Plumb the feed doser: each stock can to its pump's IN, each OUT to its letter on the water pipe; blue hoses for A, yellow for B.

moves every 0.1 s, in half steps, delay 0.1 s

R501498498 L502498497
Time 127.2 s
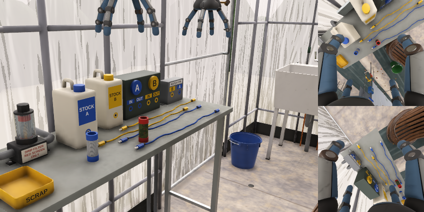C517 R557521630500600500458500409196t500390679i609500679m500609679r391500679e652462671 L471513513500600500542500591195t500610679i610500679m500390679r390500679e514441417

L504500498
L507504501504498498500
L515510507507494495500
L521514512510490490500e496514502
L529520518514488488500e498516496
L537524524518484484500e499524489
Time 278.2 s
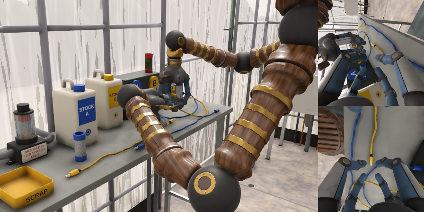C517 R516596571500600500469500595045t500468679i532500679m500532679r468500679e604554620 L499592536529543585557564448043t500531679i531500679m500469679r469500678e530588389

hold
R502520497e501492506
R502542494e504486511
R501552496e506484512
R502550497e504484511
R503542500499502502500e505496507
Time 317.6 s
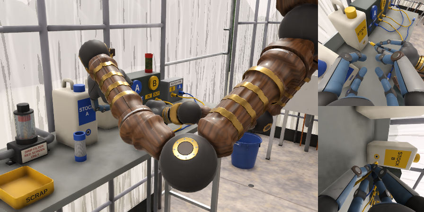C517 R476601538429531564530431566004t500490681i510499683m499514682r490501684e608604553 L461574509509565575576447537043t500532679i532500679m500469678r468500678e515567380

L496486499511504499500
L500492500
hold
hold
hold
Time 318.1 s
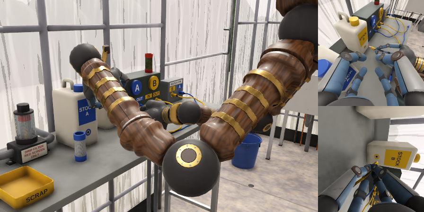C517 R476601538429531564530431566004t500490681i510499683m499514682r490501684e608604553 L460571508512558580576443530043t500532679i532500679m500469678r468500678e516569381

hold
R486508499
R471516498
R475512503
R485502509
R493496509
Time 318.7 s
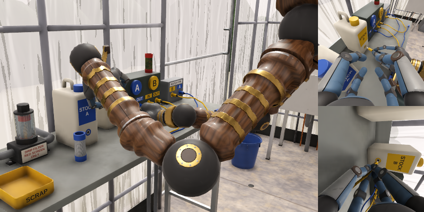C517 R471603538430531564530431566004t500490681i510499683m499514682r490501684e604602553 L459571508512559580576443530043t500532679i532500679m500469678r468500678e516569381

R494496508
R495498506
R496498505
R496500505
R495498506e489492507
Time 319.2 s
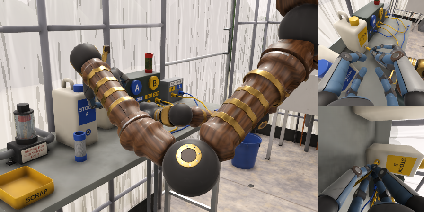C517 R469603540429531564530431566004t500490681i510499683m499514682r490501684e603601554 L460571508512559580576443530043t500532679i532500679m500469678r468500678e516569381

R493498509e488490509
R490496513
R486494517
R486492522
R485488526
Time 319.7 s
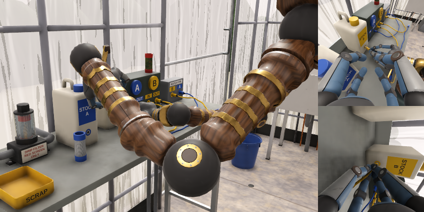C517 R467603541429531564530431566004t500490681i510499683m498513682r490501684e601600555 L460571508512558580576443530043t500532679i532500679m500469678r468500678e516569381

R485486526
R485490526
R486496522
R485496519
R484494518 L503498500
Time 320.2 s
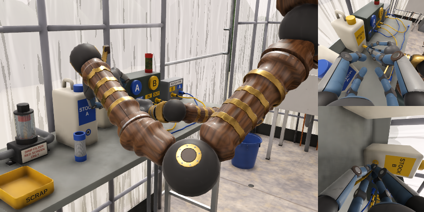C517 R463601546429531564530431566004t500490681i511499683m498513682r490501684e600599556 L460571509512559580576443530043t500532679i532500679m500469678r468500678e516569381

R484494518
R485494519
R485496519
R483496522
R484498520
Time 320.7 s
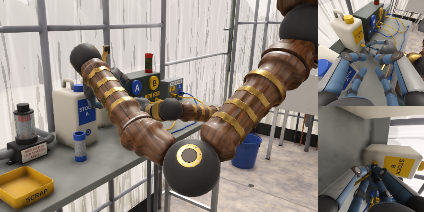C517 R460601547429531564530431566004t500490681i511499683m498513682r490501684e598597557 L460571508512558580576443530043t500532679i532500679m500469678r468500678e516569381

R490498515
R496498512
R503498505
R510500500e502500504
R517500495
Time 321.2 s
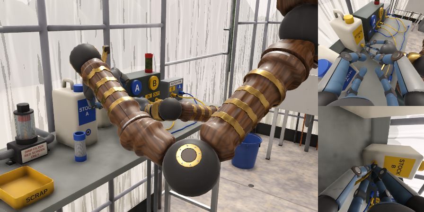C517 R461601548429531564530431566004t500490681i511499684m499513682r490501684e598597556 L459571508512559580576443530043t500532679i532500679m500469678r468500678e516569381

R514498495
hold
hold
hold
Rt500511494i483501492m501484492
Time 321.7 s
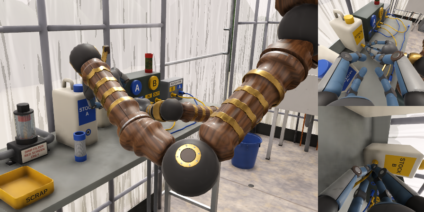C517 R462601548429531564530431566004t500490681i511499684m499513682r491501684e599598557 L459571509512559580576443530043t500532679i532500679m500469678r468500678e516569381

Rt500512494i482501491m501483491r518499491
hold
R505498497t500504496i491501494m501491493r510499495
Rt500487500i511501499m501506496r492499498
R505498497t500480499i519500496m501517497r478499498
Rt500481500i523501497m501519498r476499495
Rt500489498i515500497m500514500r482500497
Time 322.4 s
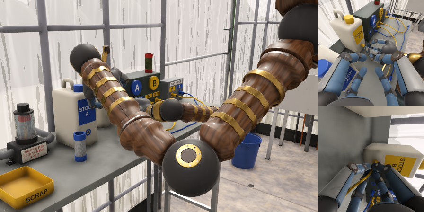C517 R462601547429531564530431566020t500479680i518500681m500518678r485500681e599598557 L460571508512559580576443530043t500532679i532500679m500469678r468500678e516569381

R503496500i506500499r492500499
R509486495
R519472489
R525454484
R526440483
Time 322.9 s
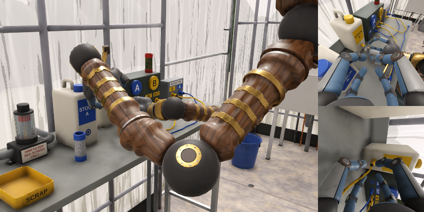C517 R464599546429531564530431566044t500468678i532500679m500532678r468500679e599598557 L459571508512559580576443530043t500532679i532500679m500469678r468500678e516569381

R526438483m500499500
R524444483e485488503
R515466491
R506488499
hold
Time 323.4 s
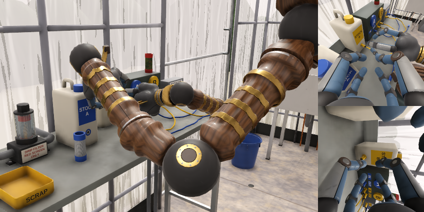C517 R469585542429531564530431566044t500468678i532500679m500532678r468500679e598597557 L460571508512559580576443530043t500532679i532500679m500469678r468500678e516569381

R503498500
hold
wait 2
R503498500e491492508
Re483482525
Re476472537
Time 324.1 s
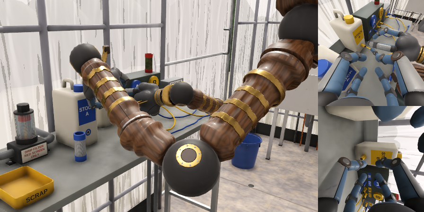C517 R469585541429531564530431566044t500468678i532500679m500531678r468500679e597596557 L459571508512559580576443530043t500532679i532500679m500469678r468500678e516569381

Re474466540
Re474464540
Re473462537
Re472460536
Re470456535
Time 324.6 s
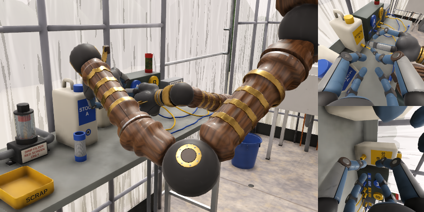C517 R469585541429530564530431566044t500468678i532500679m500531678r468500679e591588568 L459571508512559580576443530043t500532679i532500679m500469678r468500678e516569381

Re471454533
Re471452531
Re471452528
Re470450525
Re471448523
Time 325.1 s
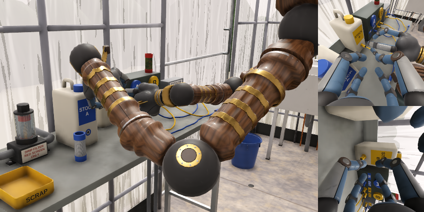C517 R469585541429530564530431566044t500468678i532500679m500531678r468500679e584576577 L459571508512559580576443530043t500532679i532500679m500469678r468500678e516569381

Re471448521
Re471446518
Re472446516
Re472444513
Re473444509
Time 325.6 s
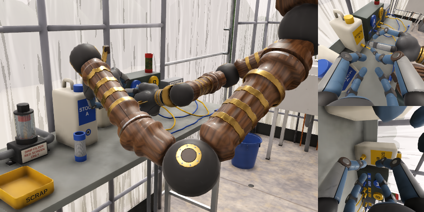C517 R469585542429530564530431566044t500468678i532500679m500531678r468500679e577562584 L459571508512559580576443530043t500532679i532500679m500469678r468500678e516569381

Re474442507
Re473442505
R507496501497500498500e481452505
R522490502493496492500e498468519
R537490508488492486500e517488536 L507498498497502500500
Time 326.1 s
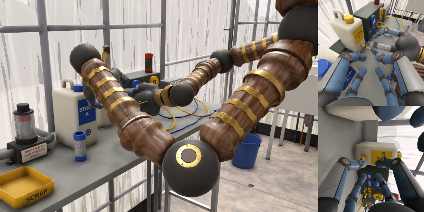C517 R469585541429531564530431566044t500468678i532500679m500531678r468500679e570547586 L459571508512559580576443530043t500532679i532500679m500469678r468500678e516569381

R545504520482490481500e535502556 L521498486490506503500
R552520531480490477500e549512564 L533506478482510504500
R561528535480490474500e557514567 L544532479476514504500
R570526534478490473500e561510568 L550552485469518507500
R581522533478492470500e559498567 L549558490468518508500
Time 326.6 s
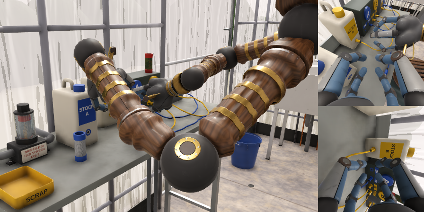C517 R482589547432552551511438578044t500468678i532500679m500531678r468500679e581547602 L466574504516568572580448531043t500532679i532500679m500469678r468500678e515565378

R588514531478494470500e560494563 L545550495467518510500
R589508529479496471500e559502554 L539542495466516511500
R589504526479498468500e557508544 L532532497466516514500
R583500524479500468500e550510534 L528524499468516515500
R574496522479502468500e543510526 L526516500468516515500
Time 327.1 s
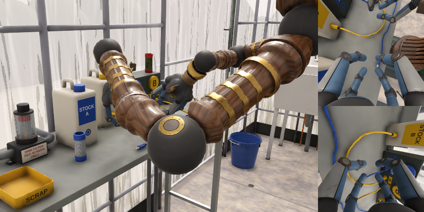C517 R505594554447577535491454589044t500468678i532500679m500531678r468500679e597547618 L476589502517588545589466531043t500532679i532500679m500469678r468500678e508555379

R567494522479504468500e535508520 L523508500469516517500
R558492523479506468500e526480525 L521502499470516515500
R554492522481506470500e519458530 L522500497470518515500
R550490521481506470500e518454529 L521498496473518515500
R546494519478506470500e519454528 L518500496476516514500
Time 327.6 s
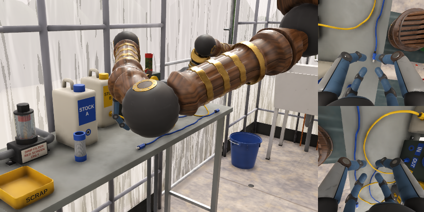C517 R523593560472594520484475596044t500468678i532500679m500531678r468500679e607544626 L482592500509598516597488523043t500532679i532500679m500469678r468500678e496541388

R540496516478506473500e519454525 L515506497481514511500
R536500516481506475500e517462521 L512518497488510509500
R529506512485504480500e514486511 L510524497493506505500
R521516509488502486500e513512503 L506514499496504502500
R512520507493502489500e508518499
